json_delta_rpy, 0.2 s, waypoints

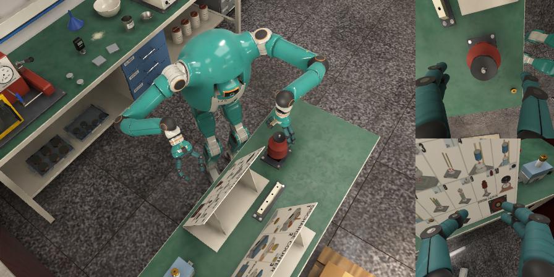R 494 -366 196, 76 7 -65, 10 -100 1, 59, tips 0 -39 145, 12 38 147, -12 37 146. L 499 63 196, -1 0 -100, -98 -19 1, 126, tips 0 75 146, 12 -74 146, -12 -73 147. Base. Camera 1240 -557 1531, -54 20 -82, 45 89 -8

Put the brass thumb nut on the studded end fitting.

{"right": {"position": {"x": 0.2, "y": -0.1, "z": -0.2}, "thumb": {"thumb_x": 0.0, "thumb_y": -0.4, "thumb_z": 0.0}, "index": {"index_x": 0.0, "index_y": 0.3, "index_z": 0.0}, "middle": {"middle_x": 0.0, "middle_y": 0.8, "middle_z": 0.0}}, "left": {"position": {"x": 0.0, "y": 0.0, "z": 16.0}, "rotation": {"roll": -0.2, "pitch": 0.1, "yaw": 0.3}, "thumb": {"thumb_x": 0.0, "thumb_y": 0.7, "thumb_z": -0.5}, "index": {"index_x": 0.0, "index_y": 0.6, "index_z": -0.1}, "middle": {"middle_x": 0.0, "middle_y": -0.4, "middle_z": -0.2}}, "base": {"forward": -0.1, "left": 0.4, "turn_left": 0.0}}
